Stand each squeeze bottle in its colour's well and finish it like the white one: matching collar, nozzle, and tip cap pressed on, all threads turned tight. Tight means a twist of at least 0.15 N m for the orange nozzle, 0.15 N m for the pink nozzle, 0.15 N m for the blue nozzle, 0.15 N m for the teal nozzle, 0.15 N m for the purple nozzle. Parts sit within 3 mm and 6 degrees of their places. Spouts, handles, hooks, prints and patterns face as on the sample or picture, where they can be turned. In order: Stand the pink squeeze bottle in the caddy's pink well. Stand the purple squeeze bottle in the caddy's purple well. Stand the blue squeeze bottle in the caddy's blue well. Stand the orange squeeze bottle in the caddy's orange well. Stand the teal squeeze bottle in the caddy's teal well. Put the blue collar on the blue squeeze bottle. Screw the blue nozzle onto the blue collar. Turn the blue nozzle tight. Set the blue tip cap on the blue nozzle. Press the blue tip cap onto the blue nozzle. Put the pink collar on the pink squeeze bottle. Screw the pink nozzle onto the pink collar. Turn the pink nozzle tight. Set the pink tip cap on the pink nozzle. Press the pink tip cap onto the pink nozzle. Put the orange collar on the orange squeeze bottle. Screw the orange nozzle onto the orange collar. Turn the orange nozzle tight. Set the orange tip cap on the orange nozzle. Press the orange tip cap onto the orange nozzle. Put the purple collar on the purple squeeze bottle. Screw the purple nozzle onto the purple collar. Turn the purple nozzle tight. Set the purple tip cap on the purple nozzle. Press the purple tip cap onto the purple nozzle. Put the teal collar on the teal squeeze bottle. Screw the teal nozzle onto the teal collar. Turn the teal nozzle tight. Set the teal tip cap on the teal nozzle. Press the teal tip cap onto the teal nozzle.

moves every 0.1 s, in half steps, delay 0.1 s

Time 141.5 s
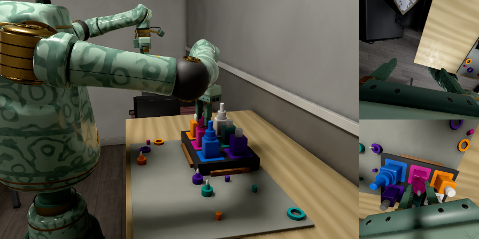C519 R516582476497600501442498581029e504529404 L461551583501600499524499403110e390511589

R499500499500588500500
R499502499500608500500
R500502500500612500500
R500502500500612500500
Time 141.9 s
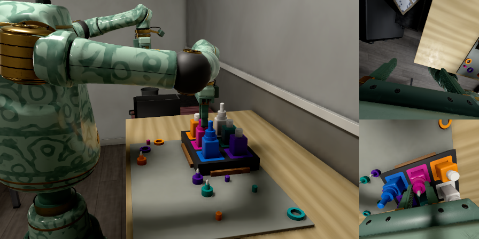C519 R516583476497600501492499600029e505526403 L461551583501600500524499403110e390511589

R500502500500610500500
R500502500501610499500
R500502500501612499500
R500502500500612500500
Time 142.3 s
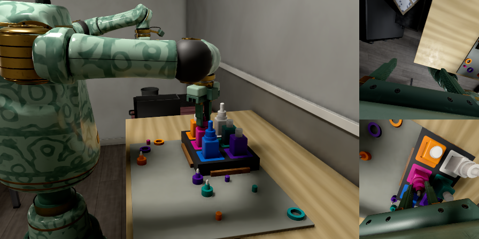C519 R516583476498600501568501573029e506520404 L461551583501600500524499403110e390511589

R500502500500610500500
R500502500501612499500
R500502500500612500500
R500502500500610500500
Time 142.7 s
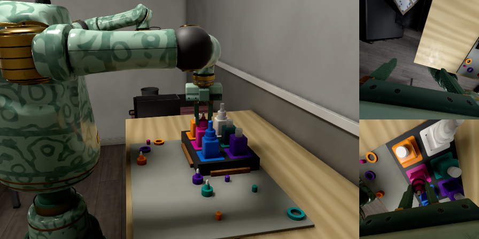C519 R516583476498600501599502488029e506514404 L461551583501600500524499403110e390511589

R500502500500610500500
R500502500500610500500
R501502499500612500500
R501502499500612500500
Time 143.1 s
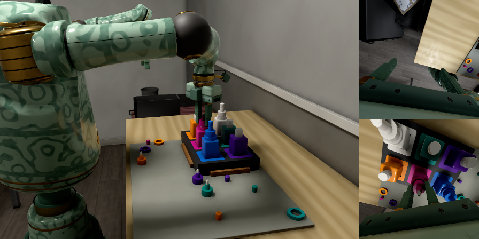C519 R516583476498600501559502419029e505508406 L461551583501600500524499403110e390511589

R500502500500612500500e492462515
R500502500500612500500
R500502500499612499500
R500502500500610500500
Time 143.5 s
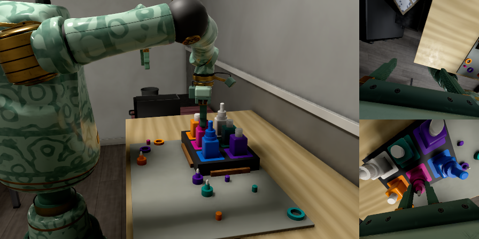C519 R517583476498600501479500402029e504500409 L461551583501600500524499403110e390511589

R500500500500602500500
R500500500500564500500
R500500500499524499500
hold
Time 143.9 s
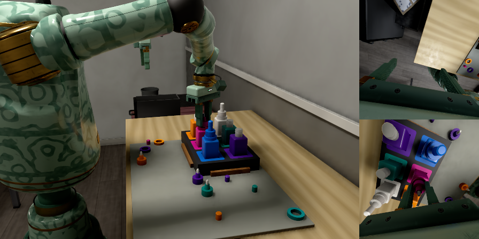C519 R517583476498600500428499431029e502495412 L461551583501600500524499403110e390511589

hold
R501500499500500500510
R500500497500500500508
hold
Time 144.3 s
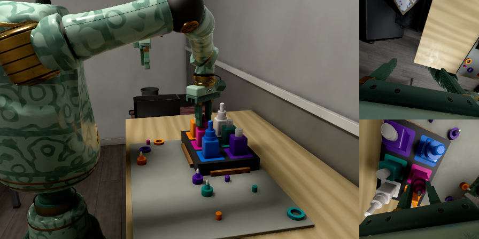C519 R517583476498600500427499432034e502495412 L461551583501600500524499403110e390511589

hold
R499500501501492499500
R500500500500454500500
R500498500500412500500
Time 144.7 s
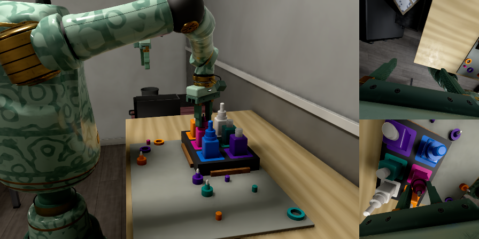C519 R517584476498600501432499427037e502495412 L461551583501600499524499403110e390511589

R500500500500392500500
R499500499499390499500
R499500499499390499500
R500500500500388500500
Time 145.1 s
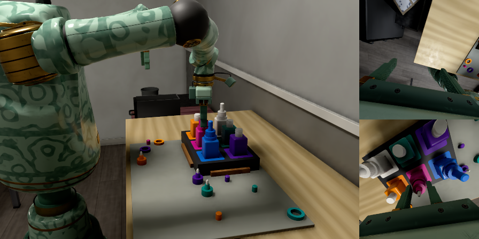C519 R517583476498600500494500400037e504501409 L461551583501600499524499403110e390511589

R500500500500388500500e505526490
R499500499500390500500
R499498499500390500500
R500500500499388499500
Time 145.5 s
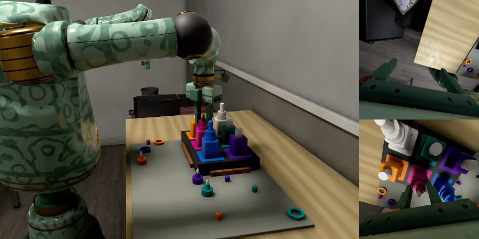C519 R516583476498600501577502436037e505508406 L461551583501600499524499403110e390511589

R500500500499388499500
R499500499500390500500
R499498499500390500500
R500498500500388500500
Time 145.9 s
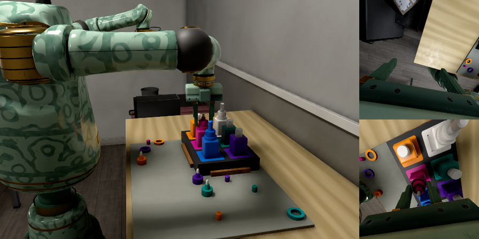C519 R516583476498600501599502514037e506515404 L461551583501600499524499403110e390511589

R500500500500390500500
R499500501500390500500
R497500500499388499500
R499500499499388499500
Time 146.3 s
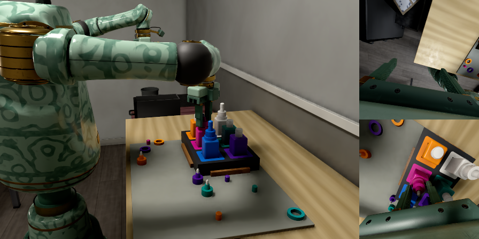C519 R517583476497600502557500582037e506521403 L461551583501600499524499403110e390511589

R499500499500388500500
R500500500500388500500
R500498500500390500500
R499498499500398500500
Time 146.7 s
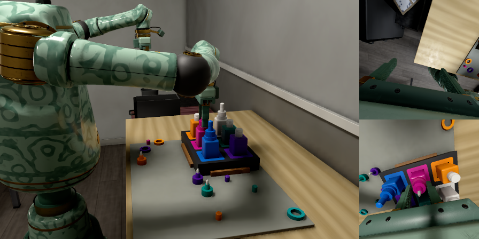C519 R516583476497600501477498597037e505527404 L461551583501600500524499403110e390511589

R499500499501434499500
hold
hold
R499498501500500500477
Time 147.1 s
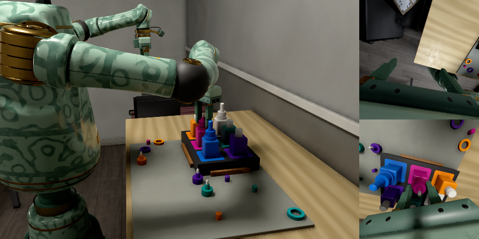C519 R516583476498600502441497581037e504530403 L461551583501600500524499403110e390511589

hold
hold
hold
R499500499500508500500
R499500499500548500500
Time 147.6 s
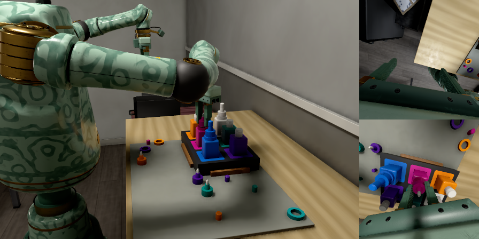C519 R516583476498600501441498581029e504530404 L461551583501600500524499403110e390511589

R500500500501588501500
R500500500501608501500
R500500500500612500500
R500500500500612500500
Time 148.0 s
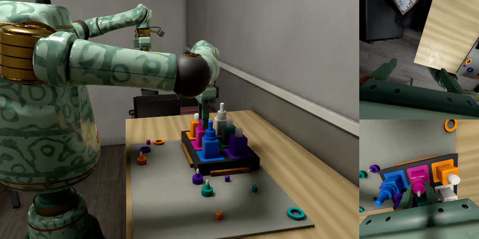C519 R516583476497600501492498600029e505527403 L461551583501600500524499403110e390511589

R500500500500610500500
R500500500500610500500
R500500500501610499500
R500500500501612499500
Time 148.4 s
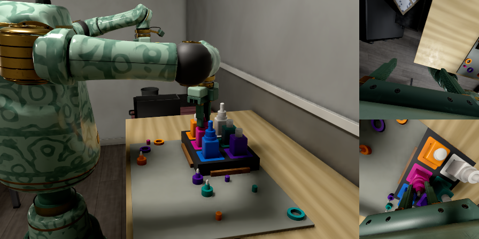C519 R516583476498600501568501573029e506521404 L461551583501600500524499403110e390511589

R500500500501612499500
R500500500501610499500
R501500499501612499500
R501500499500612500500
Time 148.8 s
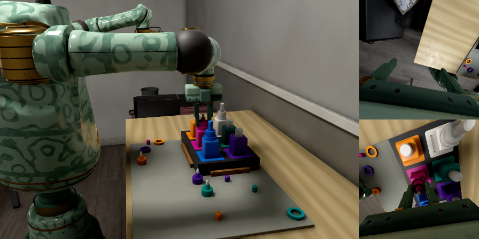C519 R516583476498600501600502499029e506515404 L461551583501600500524499403110e390511589

R501500499500610500500
R501500499499612499500
R500500500499612499500
R500500500499612499500e494464514
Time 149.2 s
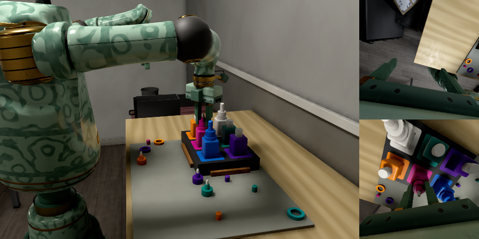C519 R516584476498600501566502425029e505509406 L461551583501600500524499403110e390511589

R501500499499610499500
R501500499500610500500
R499500499500610500500
R499500499500612500500
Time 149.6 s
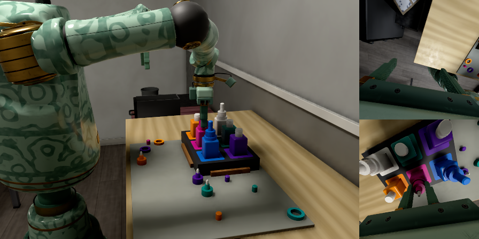C519 R517584476498600501490500401029e504502409 L461551583501600500524499403110e390511589

R497500500500606500500e489462521
R499498501500568500500
R500498500499526499500
hold
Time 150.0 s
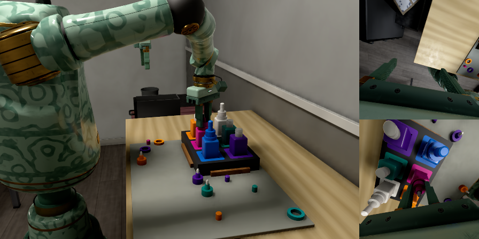C519 R517584476498600501429499429030e502495412 L461551583501600500524499403110e391511589

hold
R500498500500502500512
hold
hold
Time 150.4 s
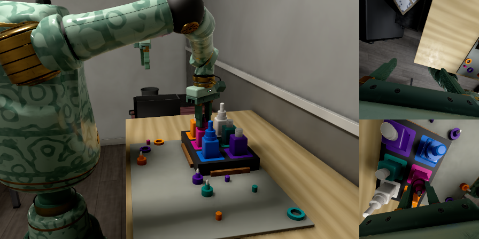C519 R517584476498600500428499431041e502495412 L461551583501600500524499403110e390511589

hold
R499496499500498500500
R499474499500486500500
R496450501500474500500
R471446513500468500500
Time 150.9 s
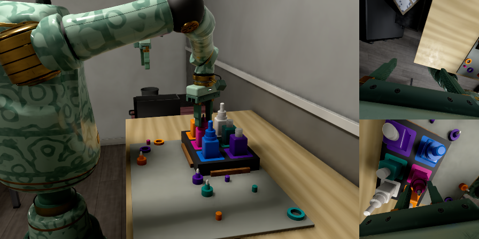C519 R517582476498600500430499428041e502494411 L461551583501600499524499403110e390511589

R446460527500466500489
R430498536500466500500
R421534541500466500500
R418552541500466500500
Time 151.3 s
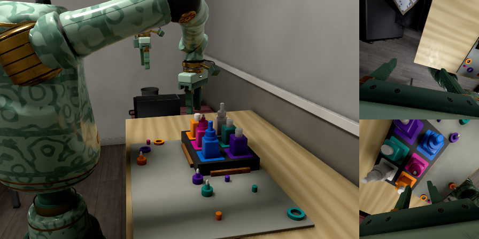C519 R507574480498600500450499413041e500490413 L461551583501600500524499403110e390511589

R420554539500468500500
R420554539501468501500
R420554539501466501500
R421552538500466500500
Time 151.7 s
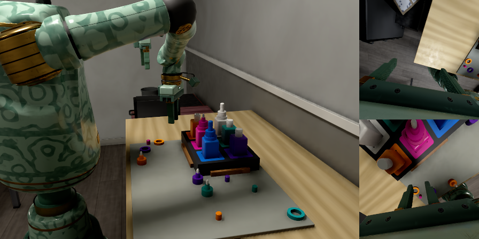C519 R489586489498600500473499404030e498497425 L461551583501600500524499403110e391511589

R423552539500466500500
R431546534500468500500
R443540527500468500500e487558530
R462532518501472501500e493552517
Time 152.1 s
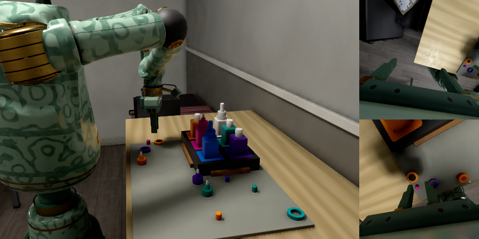C519 R473597497498600499498499400030e493505437 L461551583501600500524499403110e391511589

R481526509501480501500e498544504
R493514504501488499500e501526499
hold
R499500499500500500500
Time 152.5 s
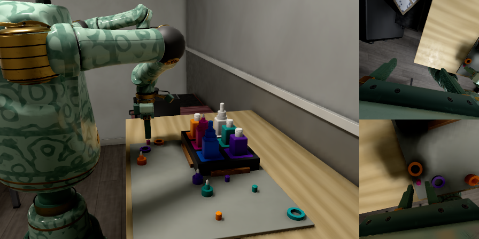C519 R467602500498600500514500401030e493515439 L461551583501600500524499403110e390511589

hold
R501502499
R500516500
R500530500e500534497
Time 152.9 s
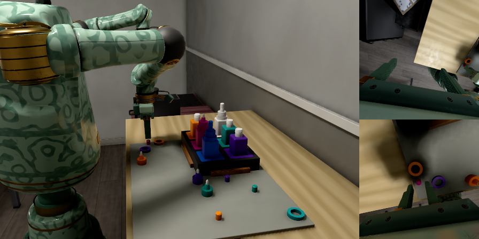C519 R467602500497600500514500401030e493515439 L461551583501600499524499403110e390511589

R499530499e500540494
R499522499e500532494
R500512500
R500504500500500500470
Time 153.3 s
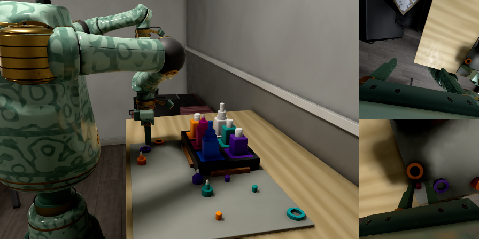C519 R467608500497600500515500401030e493522438 L461551583501600500524499403110e390511589

hold
hold
hold
R501496499
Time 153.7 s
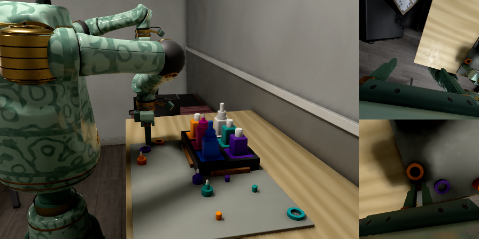C519 R467609500497600500515500401013e493523438 L461551583501600499524499403110e390511589

R504478496500494500500
R513456491500486500500
R538442480500474500500
R560438468500466500500
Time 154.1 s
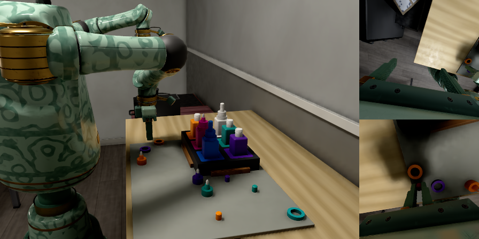C519 R470603498498600500522500402013e494520436 L461551583501600499524499403110e390511589

R570438462500462500500
R572438460500460500500
R573438462499460501500
R572440463497460500500
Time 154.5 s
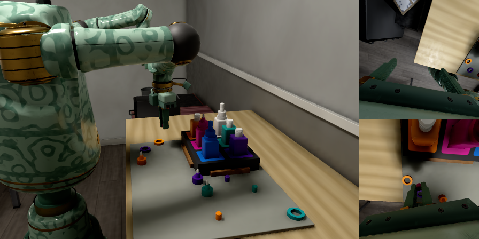C519 R485589491498600501549502413013e501513424 L461551583501600499524499403110e390511589

R574440463499460499500
R574440463500460500500
R573440462500460500500
R572444463499462499500
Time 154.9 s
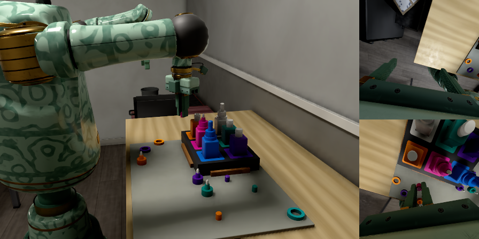C519 R502576483497600501573502431013e504508412 L461551583501600499524499403110e390511589

R566454466499462499500
R557466471499462499500
R537490481500466500500
R519506491500474500500
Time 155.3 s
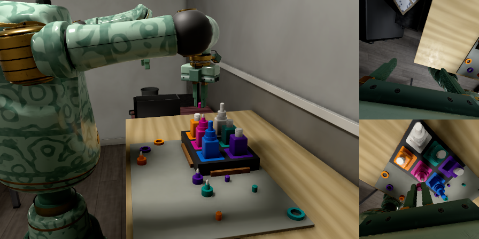C519 R515568476498600501589502454013e505506405 L461551583501600499524499403110e390511589

R507510496499486499500
hold
hold
hold
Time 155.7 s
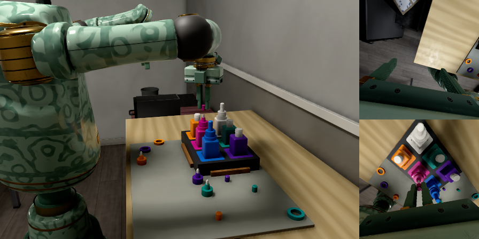C519 R517570476498600500593502463013e506508404 L461551583501600499524499403110e390511589

R497508500503500500500
R497516500
R497516500
R499514501
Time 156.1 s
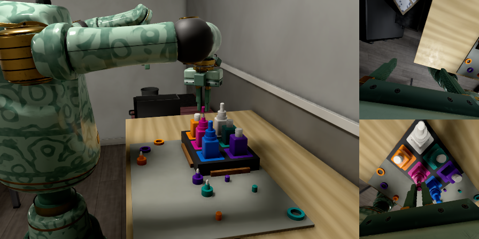C519 R517572476498600501593502463013e506510403 L461551583501600500524499403110e390511589

R499518501
R500520500
R499512499
hold
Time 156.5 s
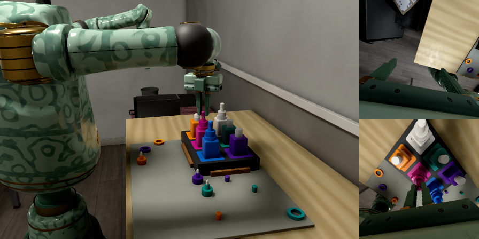C519 R516576476498600501593502463013e506512404 L461551583501600500524499403110e390511589

hold
hold
R500500500500500500510
R500500500500500500507
hold
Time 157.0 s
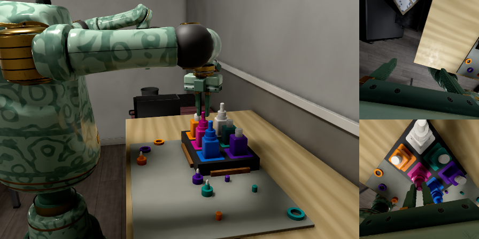C519 R516576476498600501593502463023e506513403 L461551583501600500524499403110e390511589

hold
R499490499
R499476499
R499474499
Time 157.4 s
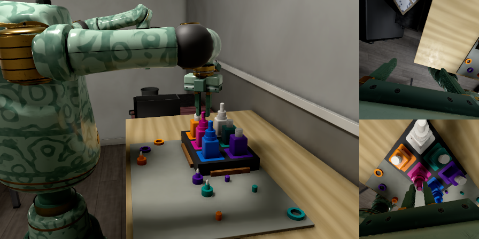C519 R516575476498600501593502463020e506512403 L461551583501600499524499403110e390511589

R499484499
R499494499
hold
hold
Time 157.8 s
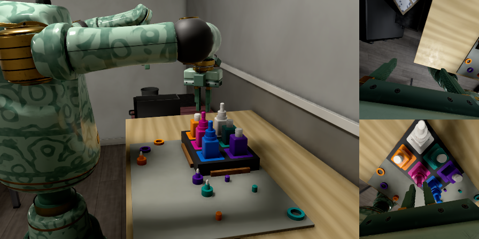C519 R516572476498600501593502463020e506510403 L461551583501600499524499403110e390511589

R500500500500500500487
hold
hold
R499498499
